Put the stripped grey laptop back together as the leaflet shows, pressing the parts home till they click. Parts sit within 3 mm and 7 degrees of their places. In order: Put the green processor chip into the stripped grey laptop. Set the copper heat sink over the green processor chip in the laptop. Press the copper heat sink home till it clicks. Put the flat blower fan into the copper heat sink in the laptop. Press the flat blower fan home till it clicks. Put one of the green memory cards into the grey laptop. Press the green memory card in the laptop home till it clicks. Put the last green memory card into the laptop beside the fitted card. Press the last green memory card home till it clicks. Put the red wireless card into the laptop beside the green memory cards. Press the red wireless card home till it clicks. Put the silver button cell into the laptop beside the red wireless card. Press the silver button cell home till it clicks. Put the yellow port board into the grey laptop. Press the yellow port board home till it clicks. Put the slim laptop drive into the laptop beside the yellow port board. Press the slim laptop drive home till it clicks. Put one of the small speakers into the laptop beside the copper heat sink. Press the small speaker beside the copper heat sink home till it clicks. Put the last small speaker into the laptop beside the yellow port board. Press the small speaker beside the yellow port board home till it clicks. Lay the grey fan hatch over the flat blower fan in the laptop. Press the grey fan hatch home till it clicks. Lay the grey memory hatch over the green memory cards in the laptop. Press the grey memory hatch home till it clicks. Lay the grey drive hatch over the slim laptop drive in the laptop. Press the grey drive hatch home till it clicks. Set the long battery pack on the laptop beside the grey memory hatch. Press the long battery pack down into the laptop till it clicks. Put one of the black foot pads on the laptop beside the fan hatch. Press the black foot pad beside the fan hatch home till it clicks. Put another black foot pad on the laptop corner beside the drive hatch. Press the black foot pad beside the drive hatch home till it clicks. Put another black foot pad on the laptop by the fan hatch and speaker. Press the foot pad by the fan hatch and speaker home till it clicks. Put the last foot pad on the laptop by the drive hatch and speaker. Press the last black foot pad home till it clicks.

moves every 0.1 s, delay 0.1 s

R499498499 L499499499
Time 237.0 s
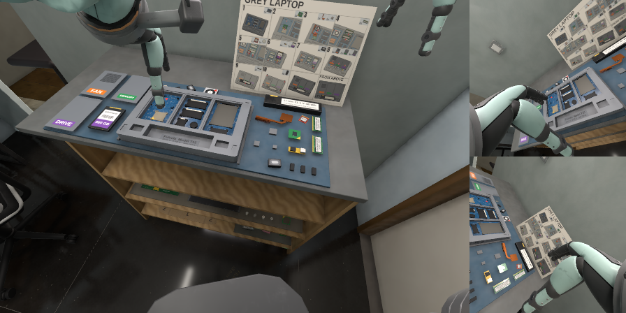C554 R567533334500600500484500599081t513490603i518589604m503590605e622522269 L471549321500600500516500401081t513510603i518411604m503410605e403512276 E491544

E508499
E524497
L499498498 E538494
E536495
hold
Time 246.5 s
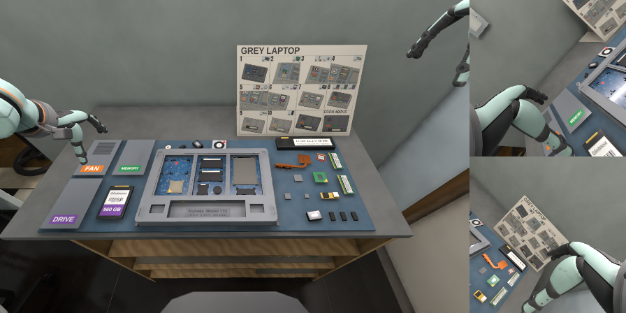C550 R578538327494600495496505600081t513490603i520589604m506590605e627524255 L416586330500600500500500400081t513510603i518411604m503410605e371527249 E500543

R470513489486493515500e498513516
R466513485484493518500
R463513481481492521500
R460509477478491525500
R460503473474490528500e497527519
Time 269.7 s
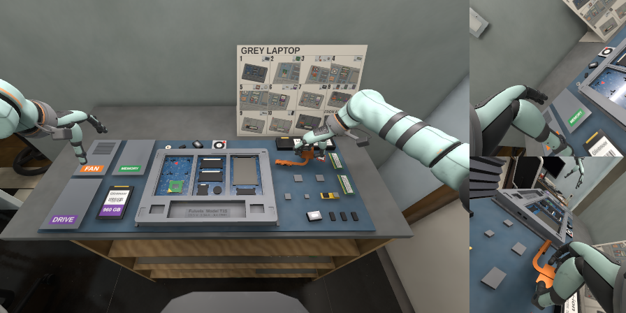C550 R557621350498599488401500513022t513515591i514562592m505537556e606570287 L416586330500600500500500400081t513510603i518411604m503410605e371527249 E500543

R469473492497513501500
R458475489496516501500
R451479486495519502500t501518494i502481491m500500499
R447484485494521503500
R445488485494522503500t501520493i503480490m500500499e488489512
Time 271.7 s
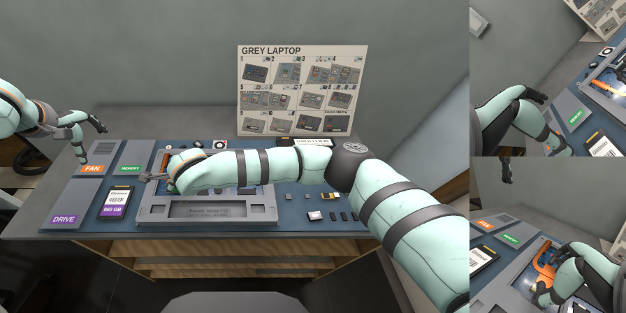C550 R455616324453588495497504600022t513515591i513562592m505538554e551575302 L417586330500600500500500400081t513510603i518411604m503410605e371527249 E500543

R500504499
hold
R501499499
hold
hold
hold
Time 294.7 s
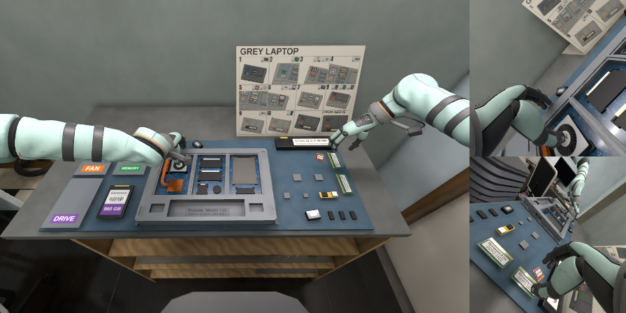C550 R582612352499600500400499499039t513513605i520565605m506565605e612558285 L457619352500599515498515401052t511492604i520428605m505427605e395546293 E500543

L499484499
L500485497t500501500
Lt498499500
hold
hold
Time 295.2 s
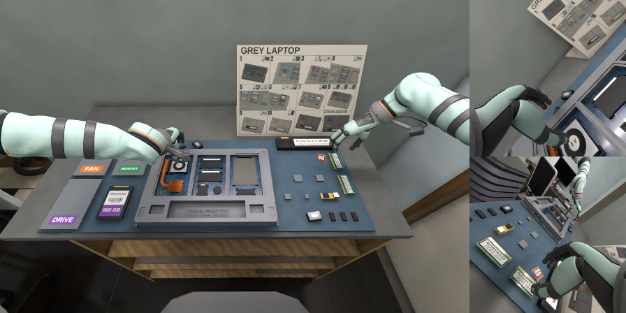C550 R582611351500600500400500499039t513513605i520565605m506565605e613558283 L456614351500599517498517401056t513496605i520428605m505427605e394543291 E500543

hold
Lt500499500
R499501499 L498497498t500505500i500493500m500494500
R500505498 L496494497t500510500i500489500m500489500
R500512498 L491491497499500500500i500490500
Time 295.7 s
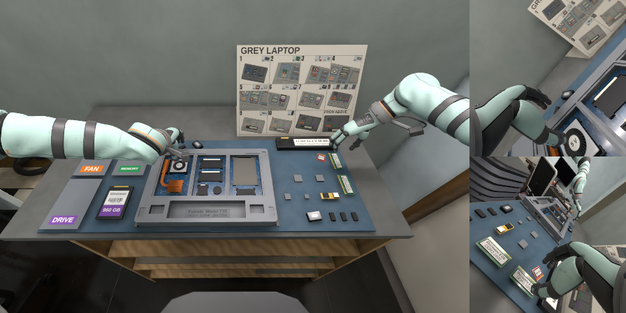C550 R582612351500600500400500499039t513513605i520565605m506565605e613558283 L456614351500599517498517401057t513496605i520426605m505426605e394543290 E500543

R499521499 L483488496498500500500
R499521499500500501500 L474487494497500500500e486484485
R499513499e494514503 L465487493495500500500
R499505499e496510501 L460487492495500500500
L459488490495500500500
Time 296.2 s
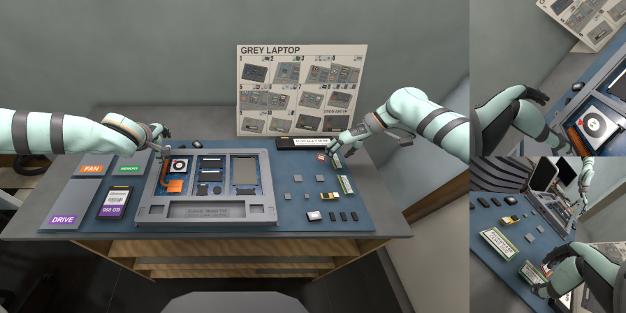C550 R582621351498600499400498499039t513513605i520565605m506565605e612564283 L445608348500599512498512401076t513505605i520416605m505416605e387536283 E500543

R499499498 L459490490495500500500
L459491491495500500500
L464494493495500500500
L471496494496500500500
L480497496497499500500
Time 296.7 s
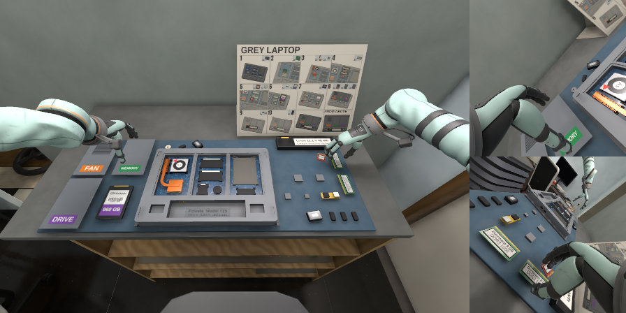C550 R582622351499600500400499499039t513513605i520565605m506565605e612564283 L423604344500600503498503400077t513505605i520416605m505416605e377531267 E500543

L488498497
L495498498499500501500
L498499498
hold
hold
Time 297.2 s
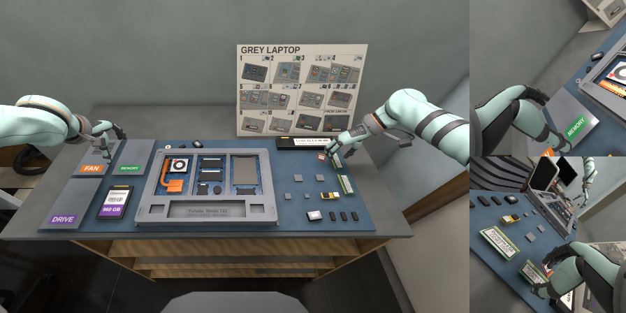C550 R582622351499600500400499499039t513513605i520565605m506565605e612564283 L416603342500600500498500400077t513505605i520416605m505416605e375530264 E500543

R500498499
R500500498
R500503498501501499500
R500506498
R500507498
R500506498
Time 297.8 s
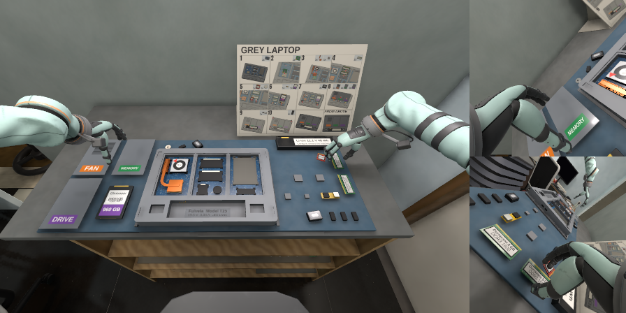C550 R582624351500600500400500500039t513513605i520565605m506565605e612565283 L416603342500600500499500400077t513505605i520416605m505416605e375530264 E500543

R500503499
R500501499 L500498499
hold
hold
hold
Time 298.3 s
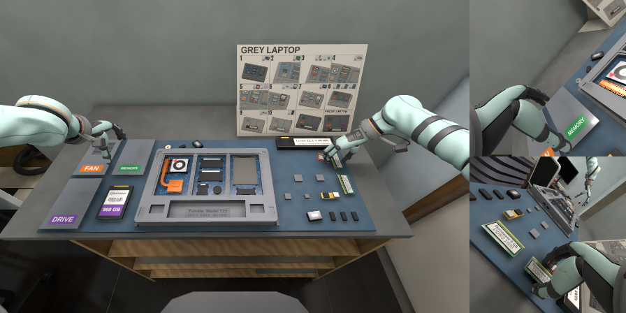C550 R582626351499600500400499499039t513513605i520565605m506565605e612567283 L416603342500600500499500400077t513505605i520416605m505416605e375530264 E500543

hold
hold
R501499499
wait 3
Rt500505500i500495500m500495500
hold
Rt500505500i500495500m500495500
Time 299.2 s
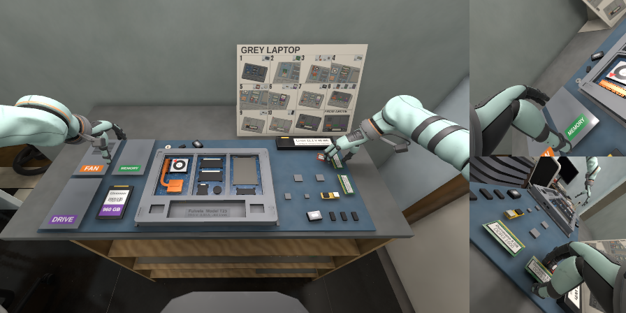C550 R583626351500600500400500499035t513515605i520562605m506563605e611567283 L416603342499600500499500400077t513505605i520416605m505416605e375530264 E500543

Rt500505500i500495500m500495500
Rt499505500i500495500m500495500
Rt499500500i500499500m500497500
Rt500504499i500499499m500499499
hold
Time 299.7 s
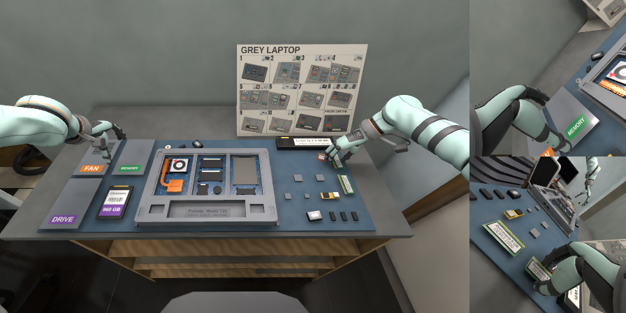C550 R583626351500600500400500499028t513518605i520558606m506558606e612567283 L416603342500600500499500400077t513505605i520416605m505416605e375530264 E500543

R500497498t501507499i500497500m500498499
R500494498
R496490498500502500500
R489485498500504501500
R478482498500509501500
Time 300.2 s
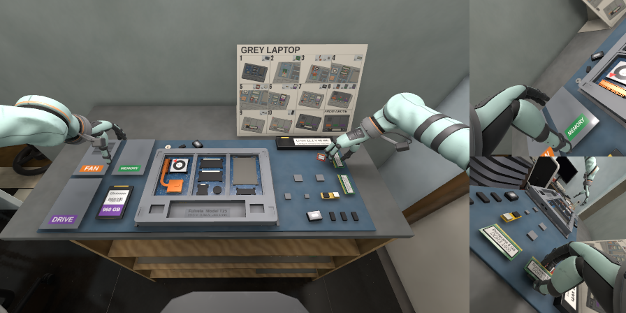C550 R581623350499600500400499502027t513519605i520558606m506559605e612566282 L416603342499600500499500400077t513505605i520416605m505416605e375530264 E500543

R464483497500516501500
R453486496500521501500
R445488495501525502500e503488499
R441489495501527502500
R440490495501527502500
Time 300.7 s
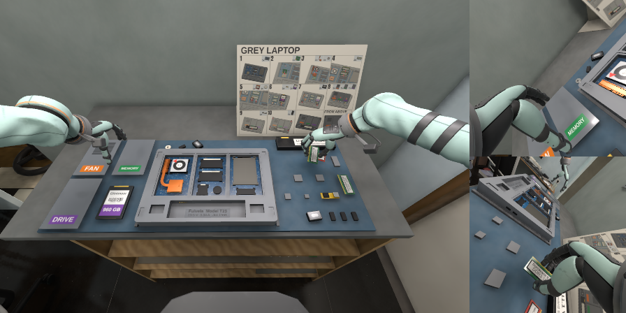C550 R558616349499600501407498538027t513519605i520558606m506559605e616560280 L416604342499600500498500400077t513505605i520416605m505416605e375530264 E500543

R439492495501527502500
R438493494501526502500
R439493494502526502500
R440494495502527502500
R440494496502528502500
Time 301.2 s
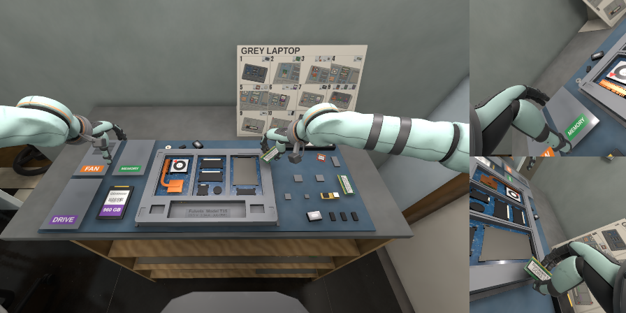C550 R524613347498600504438495578027t513519605i520558606m506559605e606556290 L417604342499600499499499400077t513505605i520416605m505416605e375530264 E500543

R439495496503528502500
R441497496503527501500
R445500495502526501500
R453503496502522500500
R463504496501518500500
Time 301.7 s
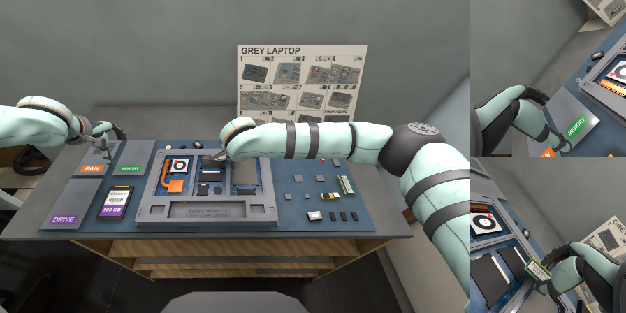C550 R492613345498600509483491598027t513519605i520558606m506559605e574563304 L417604342500600500499500400077t513505605i520416605m505416605e376530264 E500543

R475505497501513500500 L502498499
R487506498501507500500
R495505498t502505499i499496499
R499504499500501500500
R501502499
